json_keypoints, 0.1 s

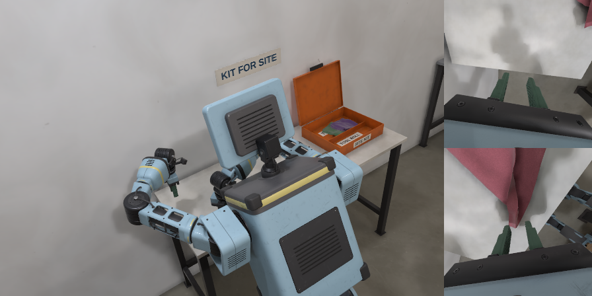R 369 88 58, -1 0 -100, -75 -66 0, 30. L 567 248 154, 0 1 -100, -100 8 0, 37. Base. Camera -680 534 1213, 75 -34 -56, -49 -86 -13
{"right": {"points": [369.4, 87.4, 178.2, 387.5, 103.9, 58.1, 350.0, 71.2, 58.3]}, "left": {"points": [567.0, 246.3, 274.4, 538.1, 250.1, 154.5, 595.2, 245.7, 154.3]}, "base": [0.0, 0.0, 0.000]}

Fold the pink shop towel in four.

{"right": {"points": [383.9, 74.2, 205.0, 403.4, 89.0, 84.9, 363.2, 59.7, 85.0]}, "left": {"points": [567.2, 246.1, 274.3, 538.3, 249.9, 154.4, 595.4, 245.6, 154.2]}, "base": [0.1, -0.1, 0.000]}
